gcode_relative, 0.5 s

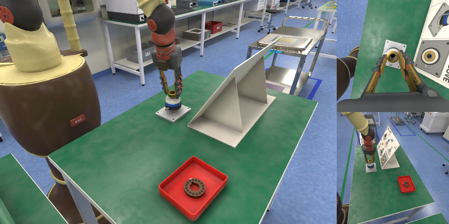R 457 279 107, -7 25 -96, 97 26 0, 38. Camera 908 -298 486, -53 65 -55, 78 62 -3

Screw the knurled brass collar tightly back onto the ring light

G91 G1 X-0.1 Y0.3 Z-6.6 A0.1 B0.1 C-0.2 S26.9
